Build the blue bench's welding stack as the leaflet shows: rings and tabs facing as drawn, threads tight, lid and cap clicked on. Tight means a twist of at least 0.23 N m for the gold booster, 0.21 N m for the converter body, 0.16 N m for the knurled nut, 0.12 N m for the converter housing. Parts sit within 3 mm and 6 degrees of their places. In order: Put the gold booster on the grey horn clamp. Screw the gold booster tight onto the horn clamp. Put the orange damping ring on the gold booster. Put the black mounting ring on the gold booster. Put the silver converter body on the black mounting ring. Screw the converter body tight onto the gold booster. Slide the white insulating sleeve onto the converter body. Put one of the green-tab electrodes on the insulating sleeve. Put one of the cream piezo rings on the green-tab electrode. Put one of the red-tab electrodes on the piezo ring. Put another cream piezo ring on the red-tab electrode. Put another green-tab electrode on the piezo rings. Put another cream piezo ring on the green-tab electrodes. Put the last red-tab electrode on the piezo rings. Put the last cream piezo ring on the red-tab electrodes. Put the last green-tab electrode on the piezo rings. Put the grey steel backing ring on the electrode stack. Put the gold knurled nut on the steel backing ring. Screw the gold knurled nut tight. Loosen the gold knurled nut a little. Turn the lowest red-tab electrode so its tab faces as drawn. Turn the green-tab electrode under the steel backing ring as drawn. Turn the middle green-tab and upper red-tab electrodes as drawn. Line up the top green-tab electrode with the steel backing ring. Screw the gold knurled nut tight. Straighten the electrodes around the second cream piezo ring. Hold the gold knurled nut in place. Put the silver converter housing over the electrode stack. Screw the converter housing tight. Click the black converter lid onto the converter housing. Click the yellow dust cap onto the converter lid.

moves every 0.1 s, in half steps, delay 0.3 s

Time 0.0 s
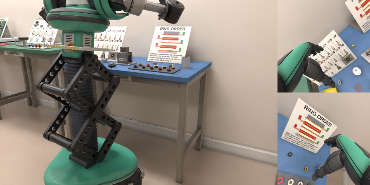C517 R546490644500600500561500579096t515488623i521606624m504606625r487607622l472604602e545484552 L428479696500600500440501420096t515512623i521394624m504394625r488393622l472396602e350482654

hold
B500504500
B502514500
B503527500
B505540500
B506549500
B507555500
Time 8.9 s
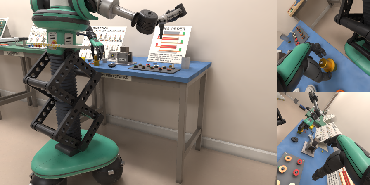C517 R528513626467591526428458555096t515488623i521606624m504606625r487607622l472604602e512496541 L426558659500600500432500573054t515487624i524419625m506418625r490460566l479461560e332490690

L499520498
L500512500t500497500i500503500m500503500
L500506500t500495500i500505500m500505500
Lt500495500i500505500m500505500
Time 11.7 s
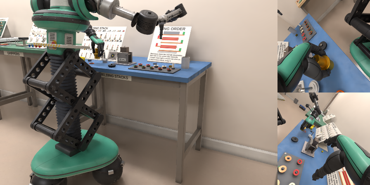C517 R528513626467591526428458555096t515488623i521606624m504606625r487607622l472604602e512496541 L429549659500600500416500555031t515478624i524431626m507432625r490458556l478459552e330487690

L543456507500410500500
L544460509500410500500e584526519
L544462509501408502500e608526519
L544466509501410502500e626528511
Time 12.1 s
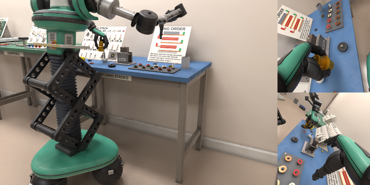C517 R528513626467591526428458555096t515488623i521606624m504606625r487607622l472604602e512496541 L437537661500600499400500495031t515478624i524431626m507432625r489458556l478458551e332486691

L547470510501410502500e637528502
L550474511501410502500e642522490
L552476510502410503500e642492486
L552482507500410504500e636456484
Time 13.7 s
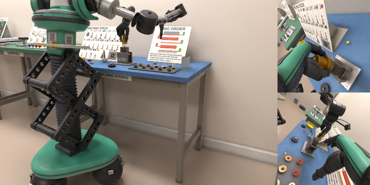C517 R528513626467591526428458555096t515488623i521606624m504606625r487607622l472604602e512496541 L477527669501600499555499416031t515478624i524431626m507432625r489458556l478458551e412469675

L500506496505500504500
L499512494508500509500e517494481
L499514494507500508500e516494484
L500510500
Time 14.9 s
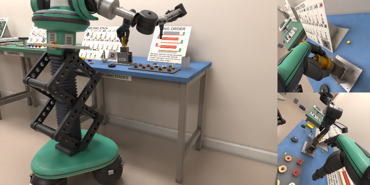C517 R528513626467591526428458555096t515488623i521606624m504606625r487607622l472604602e512496541 L477530669496600503555505416031t515478624i524431626m507432625r489458556l478458551e414469673

L500502500500544500500e477504525
L501502502500582500500e456482544
L501502502499604498500
L500502500500610500500
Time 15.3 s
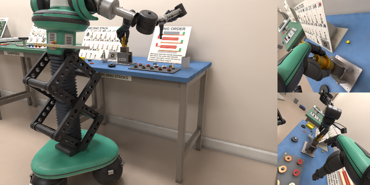C517 R528513626467591526428458555096t515488623i521606624m504606625r487607622l472604602e512496541 L477531669497600504545505411031t516478624i524431626m506432625r490457556l478458551e412470675

L503502501500612500500
L503500501500612500500
L500500500499610498500e406482549
L500500500499610498500
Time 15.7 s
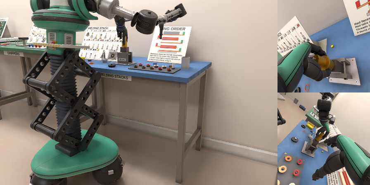C517 R527513626467591526428458555096t515488623i521606624m504606625r487607622l472604602e512496541 L477531669500600505471505404031t516478624i524432625m506433625r490457556l478458551e399464686

L500500500500610500500e410486533
L500500500500608500500
L500500500497594499500
L500500500497578499500
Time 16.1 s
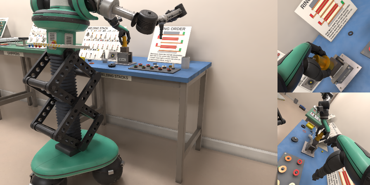C517 R528513626467591526428458555096t515488623i521606624m504606625r487607622l472604602e512496541 L477531669503600505417505444031t517479624i524432625m506433625r490457556l478458551e385462693

L500500500497568499500
L500500500499566498500t499484497m500507498
L502500499499564498500
L502498499500564500500e502570503
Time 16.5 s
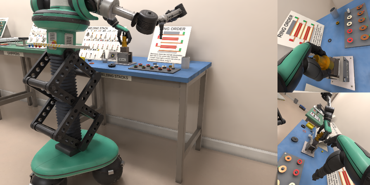C517 R528513626467591526428458555096t515488623i521606624m504606625r487607622l472604602e512496541 L477531669505600502401505510031t517478624i524432625m506433625r490457556l478458551e374459696

L502498499500572500500e511598499
L501498502500590500500
L501498502499604498500
L500498500499610498500
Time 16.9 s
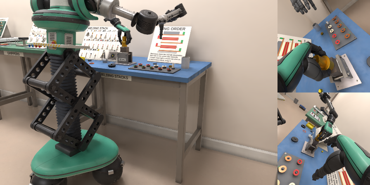C517 R528513626467591526428458555096t515488623i521606624m504606625r487607622l472604602e512496541 L477531669505600499416505554031t517479624i524432625m506433625r490457556l478458551e374472696

L500498500500610500500
L500498500501612502500e619496439
L502498499501596502500t498490498i499506498m500505498
L500498500501556502500t500499500i500501500m500501500e564484459
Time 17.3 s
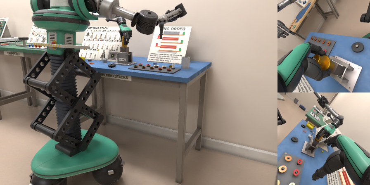C517 R528513626467591526428458555096t515488623i521606624m504606625r487607622l472604602e512496541 L477531669504600496474505597031t517478624i524432626m506433625r490457556l478458551e390481690

L500498500t500501500i500499500m500499500
Lt499501500i500499500m500498500
Lt499502500i500498500m500498500
Lt499502500i500498500m500497500
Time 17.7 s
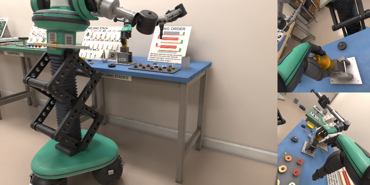C517 R528513626467591526428458555096t515488623i521606624m504606625r487607622l472604602e512496541 L477531668502600494518506598033t518480624i524430626m506432626r490457556l478458551e404478682

Lt499507500i500491500m500491500r500502502l500501502
Lt499510500i499489500m500488500r500503504
Lt499507500r500502507l501502505
Lt499502500l501501503
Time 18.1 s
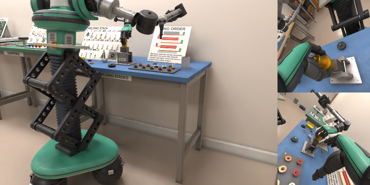C517 R528513626467591526428458555096t515488623i521606624m504606625r487607622l472604602e512496541 L477531669501600495518505598041t517483624i524426626m506427626r490457556l478458551e404478682

Lr500501503l501502503
Lr500500502l501501503
Lr500500502l500501504
Lr500500502l500500502
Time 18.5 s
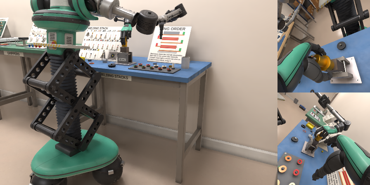C517 R528513626467591526428458555096t515488623i521606624m504606625r487607622l472604602e512496541 L477531669501600495518505598056t516489624i523418626m506418626r490460563l478460556e404478682

L500500500500484500500l500500501
L500500500500444500500r500500501
L498500501503408501500e403504560
L497498502502392499500
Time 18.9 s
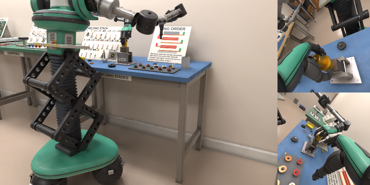C517 R528513626467591526428458555096t515488623i521606624m504606625r487607622l472604602e512496541 L477531668501600495515505599056t516489624i523418626m506418626r490460565l478461559e403478682

L498498501500390500500e393486547
L500498500500390500500
L502496499500394500500e433440524
L501496497499408498500
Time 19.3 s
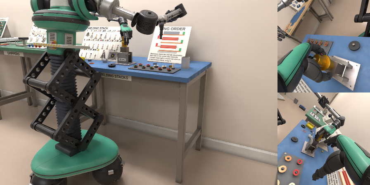C517 R528513626467591526428458555096t515488623i521606624m504606625r487607622l472604602e512496541 L477532669503600498448503585056t516489624i523418626m506418626r490460566l478461559e383478693

L499496498499420498500
L499498498499426498500
L501498497500426500500e497478499
L501498497500426500500
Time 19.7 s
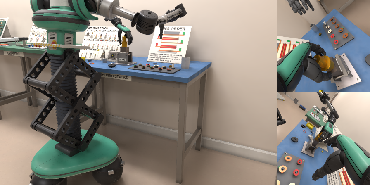C517 R528513626467591526428458555096t515488623i521606624m504606625r487607622l472604602e512496541 L477531669503600500406503534056t516489624i523418626m506418626r490460566l478461559e374466697

L502498499500418500500
L502500499500404500500
L503500501498394501500e565508481
L503498501499390503500
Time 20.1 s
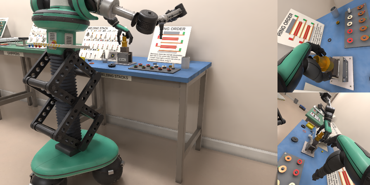C517 R528513626467591526428458555096t515488623i521606624m504606625r487607622l472604602e512496541 L477531669503600501402503482056t516489624i523418626m506418626r490460566l478461559e375464696

L501498502499388503500
L499500498499388503500e591516457
L497500499499388503500t499495500i500504500m500506500
L497498499499390503500e582522446
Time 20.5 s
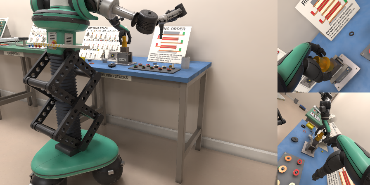C517 R528513626467591526428458555096t515488623i521606624m504606625r487607622l472604602e512496541 L478531669502600500442502419056t516489624i523418626m506418626r490460566l478461559e389466691

L497500499499390503500t500495500i500505500m500506500e574518444
L496500498499388503500t500496500i500505500m500506500
L495500496499408503500t500496500i500506500m500506500
L498500497498450501500t500496500i500506500m500506500
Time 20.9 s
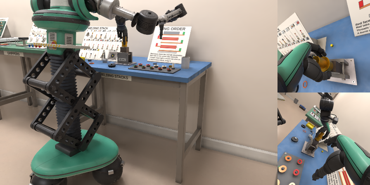C517 R528513626467591526428458555096t515488623i521606624m504606625r487607622l472604602e512496541 L477531669502600500516500401046t515484624i523422626m506424626r490460566l478461559e405470681

Lt500496500i500506500m500506500e508498491
Lt500496500i500506500m500501499
L499498498t500501500i500506500
Lt500497499i500503499m500504498
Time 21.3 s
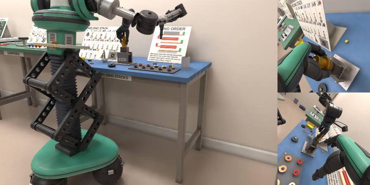C517 R528513626467591526428458555096t515488623i521606624m504606625r487607622l472604602e512496541 L477531669501600500555499416036t515480624i523428626m506429626r490460566l478461559e411474675

Lt500491498i499505498m500507498r500500499l501499499
Lt501485497i499507498m500509498r500500497l501500497
Lt501483497i499509498m500510498l501500497
Lr500500497l501500497
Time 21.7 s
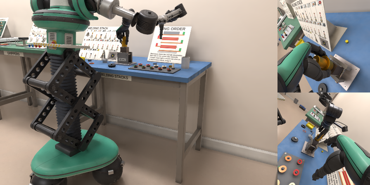C517 R528513626467591526428458555096t515488623i521606624m504606625r487607622l472604602e512496541 L477531669501600500555499416034t515480624i524431626m506430625r490460566l478461559e412473675

Li499509498m499510497r500500497
Ll500500498
Lr500500497l500500498
hold
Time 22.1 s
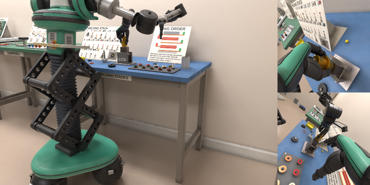C517 R528513626467591526428458555096t515488623i521606624m504606625r487607622l472604602e512496541 L477531669501600500555500416032t516478624i524431626m506430626r490460561l479461555e412473675

Lr500499497l500499498
hold
hold
Lr500499499l500499499
L499496498
hold
Lt500485496r500499499l500499499
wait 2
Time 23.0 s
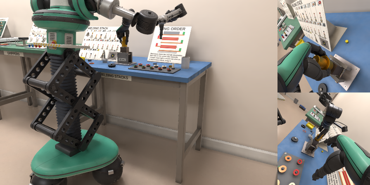C517 R528513626467591526428458555096t515488623i521606624m504606625r487607622l472604602e512496541 L477531669501600500555500416032t516478624i524431626m506431626r490458556l478458551e412473675

L502496499500542500500e483466519
L502496499500586500500e460444539
L500496500500608500500
L500496500497610499500
L500496500497610499500
L500496500499610498500
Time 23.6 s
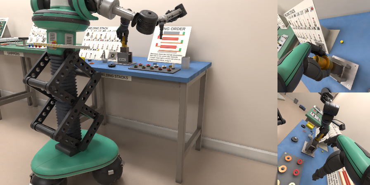C517 R528513626467591526428458555096t515488623i521606624m504606625r487607622l472604602e512496541 L477531669501600501519500402031t515478624i524432626m506431626r490458556l478458551e405466681

L500496500499610498500
L500496500498610501500e413492538
L500496500498610501500
L500496500497608499500t500484497m501508498r499499499e438496520
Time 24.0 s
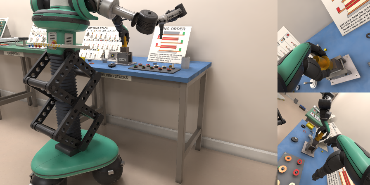C517 R528513626467591526428458555096t515488623i521606624m504606625r487607622l472604602e512496541 L477531669501600500444501417031t515478624i524433625m506431625r490458556l478458551e389463691

L500498500497596499500
L501498502497584499500
L503496501497578499500
L503496501497576499500
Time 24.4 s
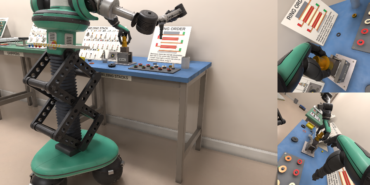C517 R528513626467591526428458555096t515488623i521606624m504606625r487607622l472604602e512496541 L477531669500600501402500480032t515479624i524433625m506431626r490457556l478458551e376462696

L503496501498576501500e509554499
L503496501498580501500e522572494
L501498502498590501500
L500498500498600501500
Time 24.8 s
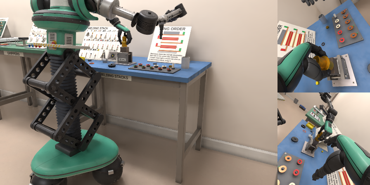C517 R528513626467591526428458555096t515488623i521606624m504606625r487607622l472604602e512496541 L477531669501600501404501528032t516479624i524433625m507432626r490457556l478458551e374465696

L502498499499608503500
L502498499499610503500e602508453
L502498499499610503500t497483496
L502496499499598503500t498489498i499506498m500505498e597482440
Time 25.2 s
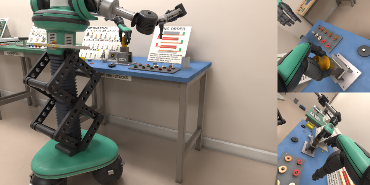C517 R528513626467591526428458555096t515488623i521606624m504606625r487607622l472604602e512496541 L477531669502600501446500584032t517479624i524432626m507432626r490457556l478458551e386479692

L501496497499558503500t499498500i500502500m500502500
L501496497502522503500t500501500i500499500m500499500
Lt499502500
Lt499502500i499499500m500499500
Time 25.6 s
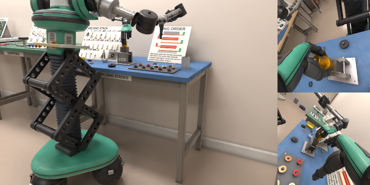C517 R528513626467591526428458555096t515488623i521606624m504606625r487607622l472604602e512496541 L477531669502600499515500599032t517478624i525431625m507431626r490457556l478458551e403477683

Lt499502500i500498500m500498500
Lt499506500i500491500m500491500r500501502l500501501
Lt498512499i500488499m500488499r500502506l501503503
Lt498509499r500501504l500501504
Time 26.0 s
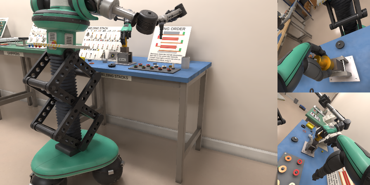C517 R528513626467591526428458555096t515488623i521606624m504606625r487607622l472604602e512496541 L477531668501600500518500598037t517482625i524430626m507429626r490457556l478458551e404477682

Lt499503500i499496500m499496499l501501503
Lt500498500r500501505l501501505
hold
L500500500500486500500t500498500r500501504l500500504
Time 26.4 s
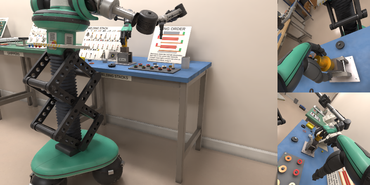C517 R528513626467591526428458555096t515488623i521606624m504606625r487607622l472604602e512496541 L477531668500600500518500598059t515492624i524418625m507418625r490459560l478460554e404477682

L500500500500448500500r500500502
L501500502500412500500e417502552
L499500503499394498500
L498498501499390498500e401486548
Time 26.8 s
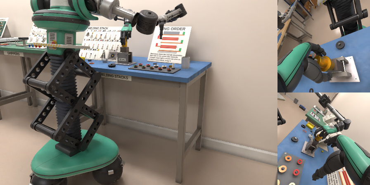C517 R528513626467591526428458555096t515488623i521606624m504606625r487607622l472604602e512496541 L477531668500600501511499599057t515489624i523418626m506418625r490460565l478461559e400477685

L499498498499392498500
L501498497499396498500e432452525
L501498497499406498500e453438515
L500496500499418498500
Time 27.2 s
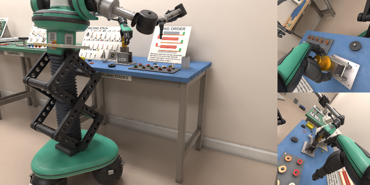C517 R528513626467591526428458555096t515488623i521606624m504606625r487607622l472604602e512496541 L477531669500600501441499581056t515489624i523418626m506418625r490460566l478461560e381475694

L500498500499424498500
L499500498499424498500e496486500
L501500497499422498500e503518501
L500500500500416500500
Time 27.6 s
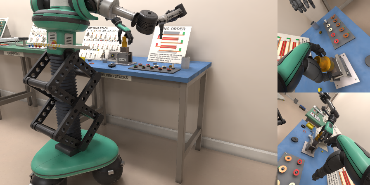C517 R528513626467591526428458555096t515488623i521606624m504606625r487607622l472604602e512496541 L478531669500600500405500530056t515489624i523418626m506418625r490460566l478461560e375463696

L501498502500404500500
L502498499500394500500
L502498499500388500500e577508474
Re501494497 L500500500501388502500
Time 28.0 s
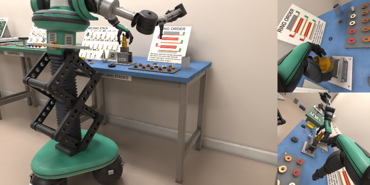C517 R528513626467591526428458555096t515488623i521606624m504606625r487607622l472604602e512496541 L477531669501600500402501482056t515489624i523418626m506418625r490460566l478461560e376465696

L500498500501388502500
L499498498501390502500t500495500i500505500m500505500
L496502498500390504500e582526446
L495502499500388504500t500495500i500505500m500505500e579500441
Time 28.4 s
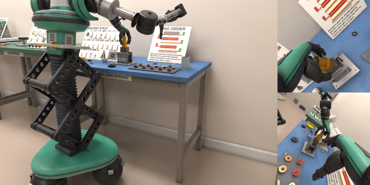C517 R528513626467591526428458555096t515488623i521606624m504606625r487607622l472604602e513495541 L478531669502600499450500414056t515489624i523418626m506418625r490460566l478461560e393468689

L496500498499388503500t499496500i500505500m500505500e572496440
L497498499499408503500t499496500i500505500m500505500
L498500497499450503500i500506500m500505500
Lt500496500i500506500m500504500
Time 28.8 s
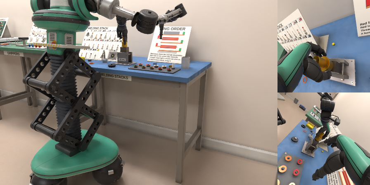C517 R528513626467591526428458555096t515488623i521606624m504606625r487607622l472604602e512496541 L477531669502600500516499401047t516484624i523422626m506422625r490460566l478461560e405470681

Li500506500m500501500
Lt500496500i500501499m500499500
Lt500495499i500503499m500502499
Lt501489498i499507498m500506498r500500497l501500497
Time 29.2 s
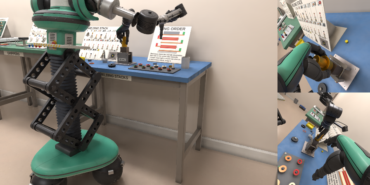C517 R528513626467591526428458555096t515488623i521606624m504606625r487607622l472604602e513496541 L477531669502600500555499416036t515480624i524429626m506428625r490460566l478461560e412472675

Lt501485497i499511498m500509498
Lr500500497
Lt501486497r500500497l501499498
Ll501499498
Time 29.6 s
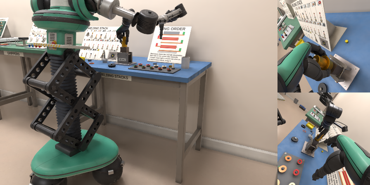C517 R528513626467591526428458555096t515488623i521606624m504606625r487607622l472604602e513496541 L477531669501600500555499416033t515478624i524430625m506428625r490460564l479461558e412472675

Lr500500497l500500498
Lr500499497l500500498
hold
Lr500499497l500499498
hold
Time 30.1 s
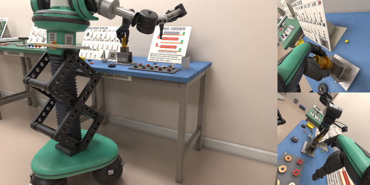C517 R528513626467591526428458555096t515488623i521606624m504606625r487607622l472604602e513496541 L477531669501600500555500416032t516477624i524431625m506429625r490460560l479460555e412472675

hold
Lt500486497r500499499l500499499
hold
hold
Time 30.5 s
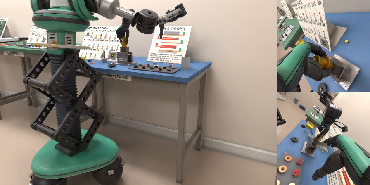C517 R528513626467591526428458555096t515488623i521606624m504606625r487607622l472604602e513496541 L477531669501600500555500416032t516477624i524431625m506429625r490459557l478459552e412472675

L500498500500544500500r500499499l500500499e480466518
L500498500500586500500e459444537
L500498500500608500500
L500498500497608499500
L500498500497610499500
L501498502500610500500
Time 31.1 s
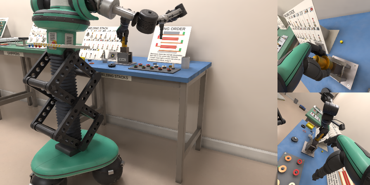C517 R528513626467591526428458555096t515488623i521606624m504606625r487607622l472604602e512495541 L477531669501600501519500402032t515477624i524431625m506429625r490457556l478458551e406464681

L501498502500610500500e415488544
L501498502499608498500
L501498502497608499500e418492531
L501498502497606499500
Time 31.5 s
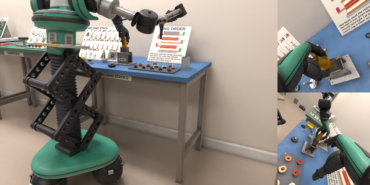C517 R528513626467591526428458555096t515488623i521606624m504606625r487607622l472604602e512496541 L477531668501600500452500412032t515478624i524432625m506430625r490457556l478458551e394461689

L501498502497596499500
L501498502499584498500
L504498502499576498500
L504498502497574499500
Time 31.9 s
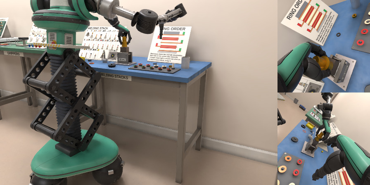C517 R528513626467591526428458555096t515488623i521606624m504606625r487607622l472604602e512495541 L477531668500600500402500479032t516478624i524432625m506430625r490457556l478458551e377460695

L504496502498574501500e504556502
L504498502498578501500e517576497
L504498502498590501500t498484496i498507498m500505498
L503498501498600501500
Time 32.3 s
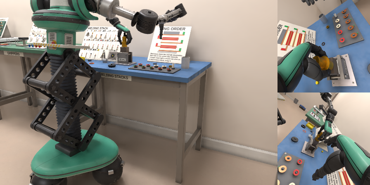C517 R528513626467591526428458555096t515488623i521606624m504606625r487607622l472604602e512496541 L477531669501600501406501533032t516479624i524433625m506431625r490457556l478458551e375466696

L503498501499606503500
L504498500499608503500
L503498498499610503500t496485497e609500445
L503498498499602503500t497490498i499506499m500504499e603484439
